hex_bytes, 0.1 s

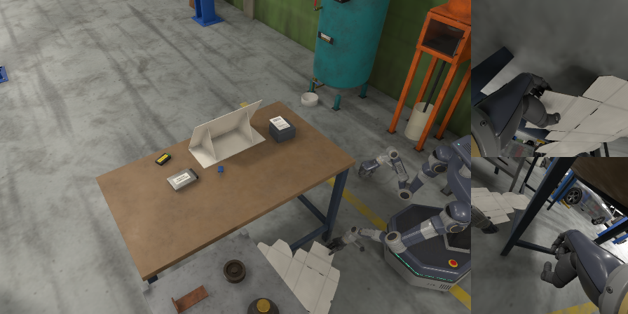R 767 1711 1548, -25 97 -5, -95 -26 -19, 11, tips 18 29 106, 18 65 107, 6 44 74, -10 40 66, -22 39 60. L 532 2055 1200, -82 31 -47, -3 -86 -52, 50, tips 15 -14 124, 21 -79 125, 4 -79 125, -12 -80 122, -27 -82 109. Base. Camera 2186, -3 69 72, 100 4 0

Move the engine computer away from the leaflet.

800800800800800800E3880080080080080080080080080080080080080080080080080080080080080094580080080080080D80080080D80080080D80080080D800800800800
